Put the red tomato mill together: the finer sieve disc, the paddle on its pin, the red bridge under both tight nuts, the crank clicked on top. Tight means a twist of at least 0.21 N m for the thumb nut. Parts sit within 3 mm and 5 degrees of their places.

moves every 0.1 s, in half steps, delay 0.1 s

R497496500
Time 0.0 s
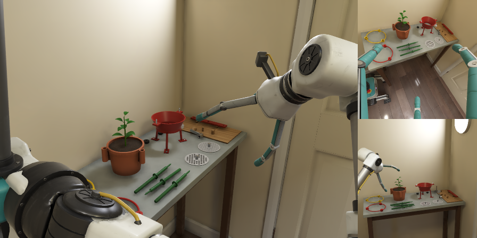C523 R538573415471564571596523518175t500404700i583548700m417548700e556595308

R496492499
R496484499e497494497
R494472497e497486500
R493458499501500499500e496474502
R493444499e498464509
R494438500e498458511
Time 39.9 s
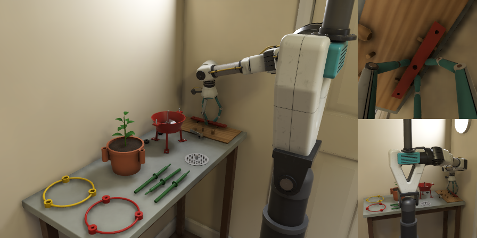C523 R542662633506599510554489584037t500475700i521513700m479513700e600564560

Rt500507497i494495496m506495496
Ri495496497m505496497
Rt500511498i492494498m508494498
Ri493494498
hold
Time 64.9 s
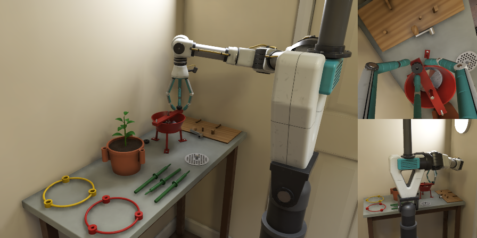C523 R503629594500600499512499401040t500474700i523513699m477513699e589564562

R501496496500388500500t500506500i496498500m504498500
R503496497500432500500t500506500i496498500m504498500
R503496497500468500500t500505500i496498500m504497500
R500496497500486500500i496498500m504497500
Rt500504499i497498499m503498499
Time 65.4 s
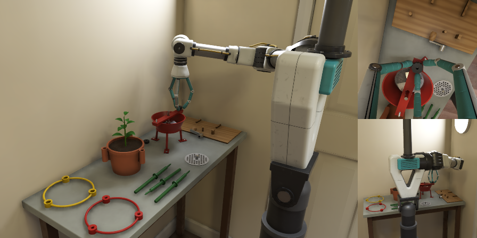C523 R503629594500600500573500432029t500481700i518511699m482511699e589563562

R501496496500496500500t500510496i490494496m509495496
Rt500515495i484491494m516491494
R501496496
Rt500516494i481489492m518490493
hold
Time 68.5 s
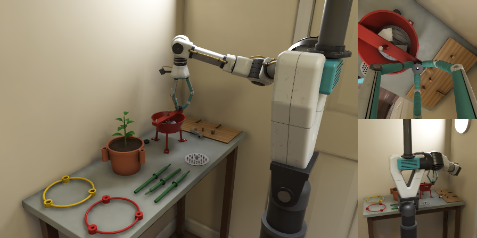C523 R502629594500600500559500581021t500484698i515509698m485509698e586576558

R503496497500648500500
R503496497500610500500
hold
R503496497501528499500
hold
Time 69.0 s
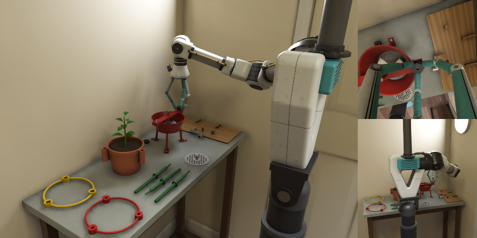C523 R502629594500600499599500516021t500484698i516509698m485509698e584579557

hold
hold
R503494497500502500500t500513496i482492493m516491494
R503494497500496500500t500504499i494497498m506497498
R503494497500458500500t500499500i501500500m500501500
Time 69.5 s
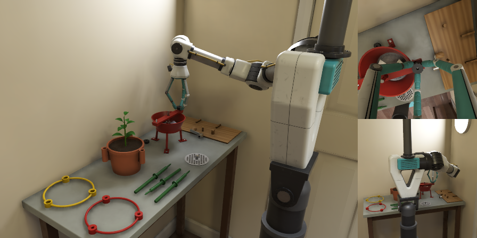C523 R502629594500600500599500513022t500483699i516509698m485509698e584580557

R501496496500412500500t500499500i501501500m499501500
R501496496501374501500t500499500i501501500m499501500e511476512
R501496496500354500500t500499500i502501500m499502500
R503498497500348500500t500498500i502501500m498502500
R501498499499346501500t500498499i502501500m499501500
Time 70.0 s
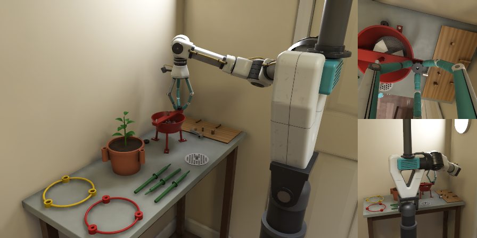C523 R503629594500600500571500571028t500480699i518510699m483510698e585577558

R500498497499344501500t500497500m499501500
R500496497500344500500i501501500m498501500e508476510
R501496496500344500500t500498501i501501501m498501501
R501496496500344500500i501501501
R501496496500346500500
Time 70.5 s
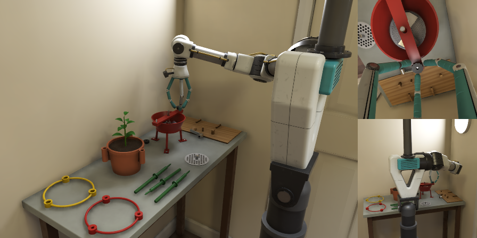C523 R503629594500600500475500597034t500477699i520512699m480512699e587573560

R500496497500346500500t500499500
R503498497500346500500
R500496497500344500500e503480505
R501498496500344500500
R500496497500344500500m499500500
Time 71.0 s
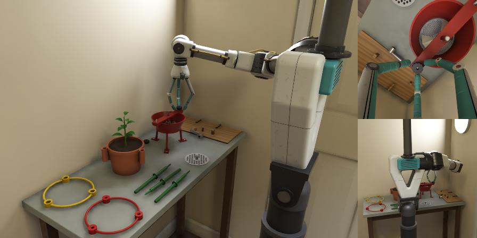C523 R502629594500600500404500528036t500476699i521512700m479512699e588569561

R501496496500344500500
R500496497500344500500
R501498496500344500500
R501496499500346500500
R503496497500346500500e503486503
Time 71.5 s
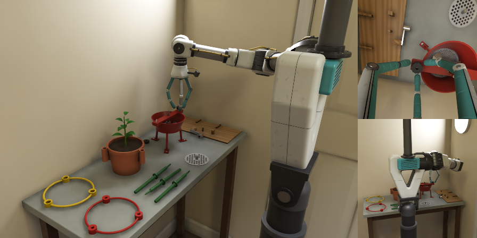C523 R502629593500600500428500431036t500476699i521512700m479512700e589567562

R501496499500346500500
R501498496500344500500
R501498496500344500500
R500496497501344501500
R500496497501352501500t500503500i497498500m502499500e502486504
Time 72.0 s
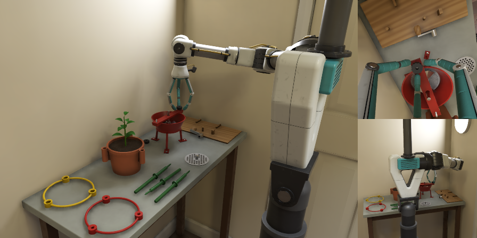C523 R503629594500600500523500403036t500476699i521512700m479512700e589564562

R500496497500388500500t500505500i496497500m504497500
R501496496500432500500i495497500m504497500
R501496496500466500500t500504500m504497500
R501498496500484500500t500506498i492495497m508496497
Rt500513496i484490494m516491494
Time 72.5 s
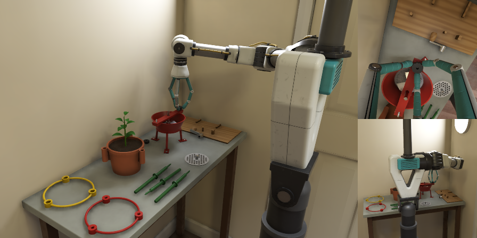C523 R502629594500600500574500433026t500481700i516510700m483509700e589562563

Rt500512496i485491494m514493495
Rt500513496i484490494m515492495
Rt500512496m514492495
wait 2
R501496496500546500500t500513496m515491494
R501496496500592500500i483489493m516491494
R501496496500632500500t500514496m516490494
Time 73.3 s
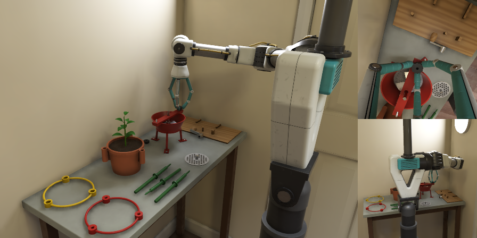C523 R503629594500600500573500432022t500482699i515509699m485509699e589562563

R501496496500648500500i481491493
R501496496500652500500t500514495m515488493
R501496496500654500500e497510497
R500496497500656500500
R500496497500656500500t500516495i480490492m518488493
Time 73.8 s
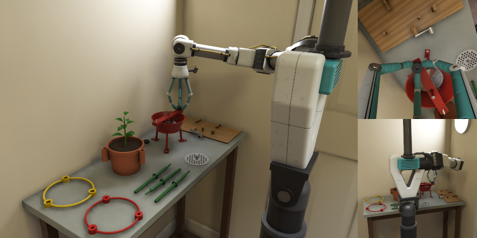C523 R503629594500600500488500401022t500482698i515508699m485509699e589565562

R500496497500656500500t500517494i478489491m519487492
R501496496501656499500m520486491
R501496496501656499500t500518494e496510496
R501496496500656500500i477488490m520485491
R501496496500656500500m521485491
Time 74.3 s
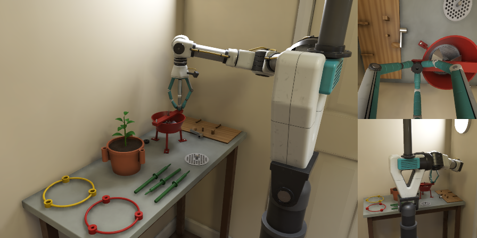C523 R502629594500600500408500460021t500483698i514508699m485509699e588567561

R503496497500656500500
R501496499500656500500
R501496496500656500500e496514496
R501496496500658500500
R501496496500658500500
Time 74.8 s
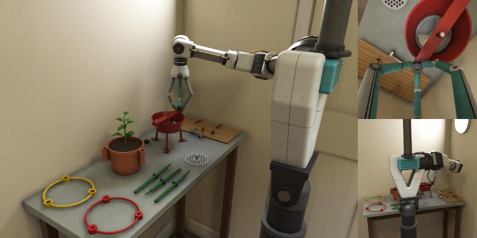C523 R502629594500600500419500559021t500483698i514508699m485509699e588570560

R501496496500656500500
R501496496500656500500
R501496496500656500500e493516493
R501496496500656500500m520484491
R501496496500656500500
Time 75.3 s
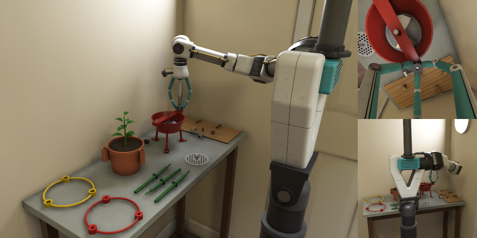C523 R502629594500600500511500599021t500483698i514509699m485509699e587574559

R501496496500656500500
R501496496500656500500
R501496496500648500500e487520491
R501496496500610500500
hold
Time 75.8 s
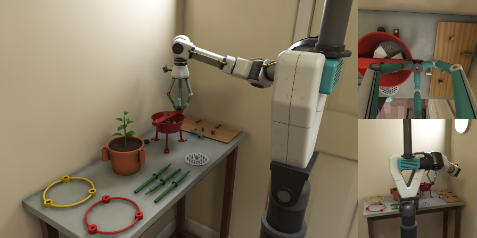C523 R503629594500600500591500541021t500483698i514509699m485508699e585578557

R501496496500528500500
hold
hold
hold
R501496496500502500500t500513496i483490494m515488494
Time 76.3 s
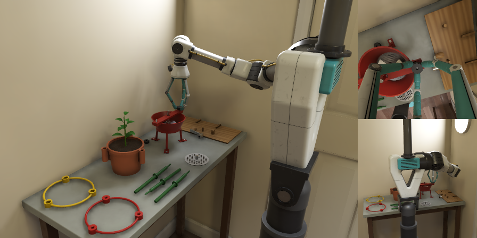C523 R503629594500600500599500514021t500483698i514508699m485508699e584579557

R500496494500496500500t500504499i494497498m505496498
R500496494500458500500t500499500i500501500m499500500
R501496496500412500500t500499500i501501500m499501500
R501496496500374500500t500498500i501500500m498501500
R501496496501356501500t500498500i502499500
R500496497501348501500t500497500i502499500m498501500e511474512
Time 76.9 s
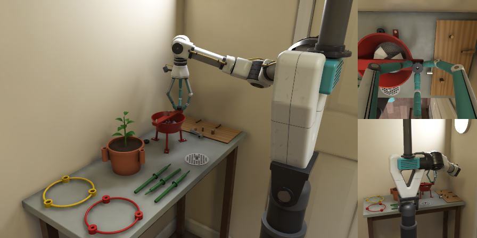C523 R503629594500600500583500555027t500480699i517511699m483510699e585578557

R500496497501346501500t500499500i502500499m498501500
R501496499500346500500
R501498499500346500500t500499500i502501500m498501500
R501496499500344500500i502501501
R501498496500344500500t500498501
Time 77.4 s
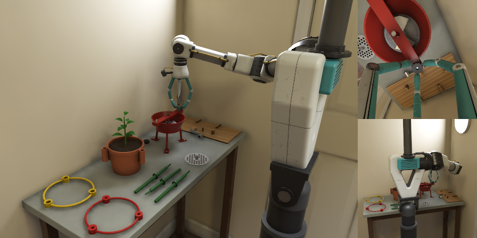C523 R502629594500600500496500600032t500478699i519511699m480511699e587573559

R501496496500344500500m499501501e505478507
R501496496500344500500
R503496497500344500500
R501496499500346500500i501500500
R500498497500346500500
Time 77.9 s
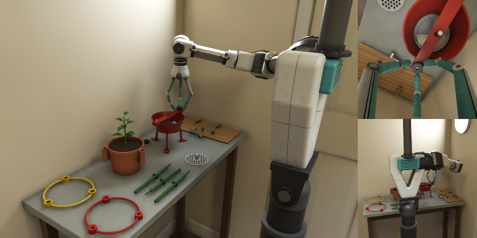C523 R503629594500600500412500547035t500476700i520512700m479512700e588569561

R501498496500346500500
R501498496500344500500
R501496499500344500500e503480505
R501496499500344500500
R501496499500344500500
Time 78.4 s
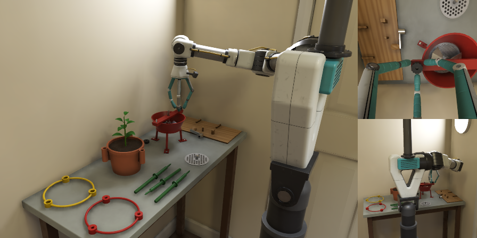C523 R502629594500600500415500447036t500476700i521512700m479512700e588567561

R501496496500344500500
R501498496500344500500
R501496496501346501500
R500496497501346501500
R500496497501344501500
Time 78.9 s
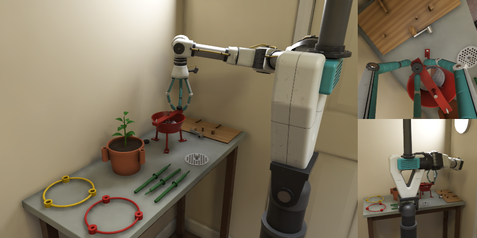C523 R503629594500600500502500400036t500476700i521512700m479512700e589564562

R501496496500352500500t500503500i497499500m503498500
R501498496500388500500t500505500i495498500m505497500e500488503
R501498496500432500500t500505500m505497500
R501498499500466500500t500502499i498499499m502499499
R500496497500484500500t500508498i491494497m510495497
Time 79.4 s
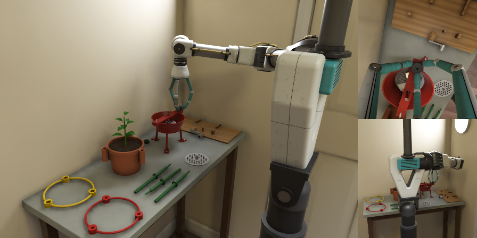C523 R503629594500600500572500431026t500481700i517510700m483509700e589563562

Rt500514495i482489493m518490493
Rt500520492i475485489m526485488
Rt500518493i476486490m524486489
Rt500516495i478487491m523488491
Rt500517495i476486490m525487490
Rt500518494i475486489m525487489
hold
Rt500517494i476487490m524488490
hold
R504494496
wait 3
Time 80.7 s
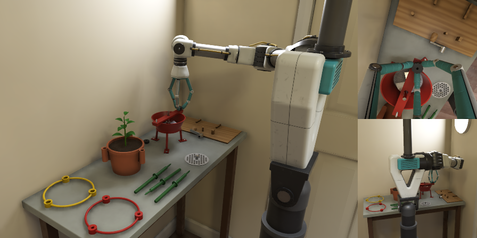C523 R502629594500600500575500434021t500483698i515509699m485508699e590562563

R501494496500546500500
R501494496500592500500
R501494496500632500500
R501494496500648500500
R501494496500652500500
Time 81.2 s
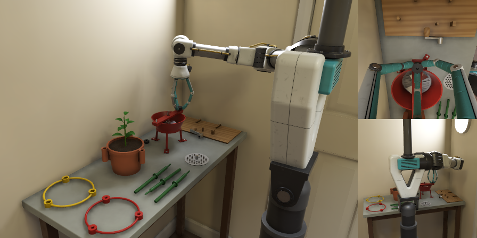C523 R502629594500600500539500408021t500483698i515508699m485508699e589563562

R503494494500654500500i476489490e497510497
R503494494501656499500
R503494494501656499500
R501494496500656500500
R501494496500656500500e497508497
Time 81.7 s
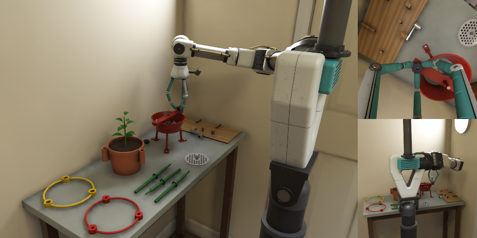C523 R503629594500600500440500420021t500483698i515509699m485508699e589565562

R501494496500656500500
R501494496500656500500
R501494496500656500500
R501494496500656500500
R501494496500656500500
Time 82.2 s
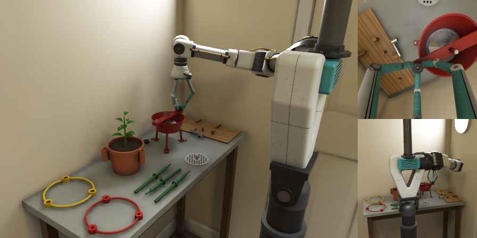C523 R503629594500600500401500511021t500484698i515509699m485508699e589568561

R501494496500656500500t500516495
R501494496500656500500e493514496
R501494496500656500500
R501494496500656500500
R501494496500656500500
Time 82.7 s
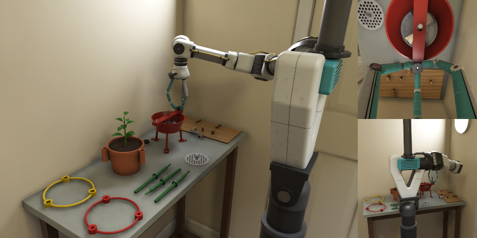C523 R503629594500600500459500591021t500484698i515509699m485509699e588571560

R501494496500658500500t500515495i476489490m524488490
R501494496500658500500i476490491m523488490e490516493
R501494496501656499500
R501494496501656499500
R501494496500656500500
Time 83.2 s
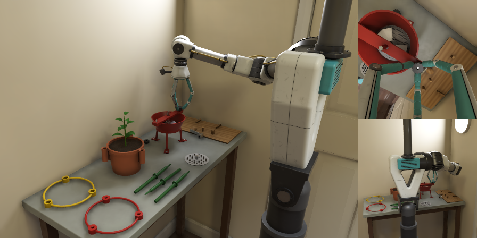C523 R503629593500600500559500581022t500484698i516509699m486509699e587575559

R503494497500648500500
R503494497500610500500e493512493
hold
R503494497500528500500t500511497i479492492m519490492
Rt500512497i478491492m520490492
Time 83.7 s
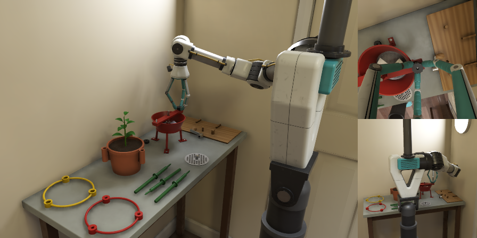C523 R502629594500600500599500517022t500484698i515509699m485509699e585579557

Rt500514496i476490491m523488491
Ri477490491m522489491
Rt500511497i483493494m516492494
R501494496500502500500t500504499i494497498m506497498
R501494496500498500500t500499500i501500500m499500500
R501494496500458500500t500499500i501501500m499501500
R501496496500412500500t500498500i501501500m499501500
R501496496500374500500t500498500i501501500m498501500
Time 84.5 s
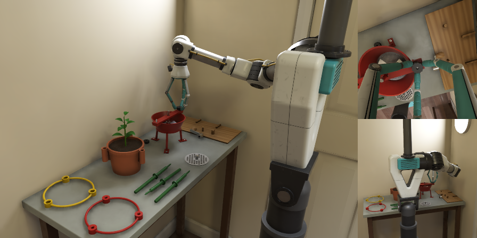C523 R503629594500600499598500518026t500481699i517510699m484509699e585578557

R501498496501356501500t500497500i503501500m497502500
R500498497501350501500
R500496497501348501500t500498500i502501500m498501500e509474511
R500496497500348500500t500498500
R501496499500346500500m499501500
